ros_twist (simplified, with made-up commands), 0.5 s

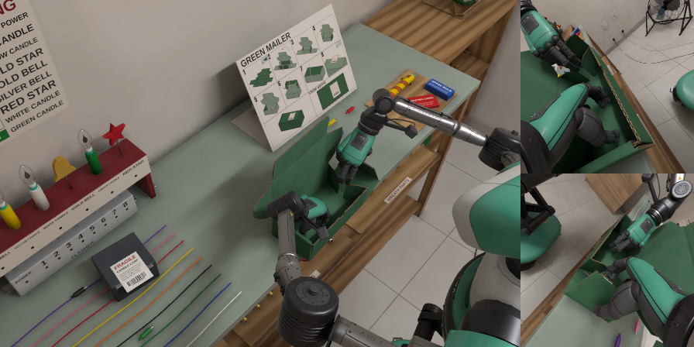R 464 -324 74, 9 -13 -99, 13 98 -12, 62, tips 15 8 125, 24 84 126, 6 85 125, -9 41 63, -21 40 56. L 488 -129 17, 1 0 -100, 22 97 0, 55, tips 14 -12 124, 24 -83 125, 6 -80 125, -10 -41 65, -21 -39 58. Base. Camera 221 587 1142, 33 -55 -76, -86 -51 0

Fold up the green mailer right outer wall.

right_twist: {linear: {x: 0.000, y: 0.002, z: 0.006}, angular: {x: -0.16, y: 0.02, z: 0.00}}
right_gripper: {position: 0.061}
right_thumb: {thumb_x: -0.001, thumb_y: -0.004, thumb_z: 0.000}
right_index: {index_x: 0.000, index_y: 0.002, index_z: 0.000}
right_middle: {middle_x: 0.000, middle_y: 0.000, middle_z: 0.000}
right_ring: {ring_x: 0.000, ring_y: 0.000, ring_z: 0.002}
right_little: {little_x: 0.000, little_y: -0.002, little_z: 0.002}
left_twist: {linear: {x: 0.000, y: 0.000, z: 0.000}, angular: {x: 0.00, y: 0.00, z: 0.00}}
left_gripper: {position: 0.054}
left_thumb: {thumb_x: 0.000, thumb_y: 0.000, thumb_z: 0.000}
left_index: {index_x: 0.000, index_y: 0.000, index_z: 0.000}
left_middle: {middle_x: 0.000, middle_y: 0.000, middle_z: 0.000}
left_ring: {ring_x: 0.000, ring_y: 0.000, ring_z: 0.000}
left_little: {little_x: 0.000, little_y: 0.000, little_z: 0.000}
cmd_vel: {linear: {x: 0.000, y: 0.000}, angular: {z: 0.000}}
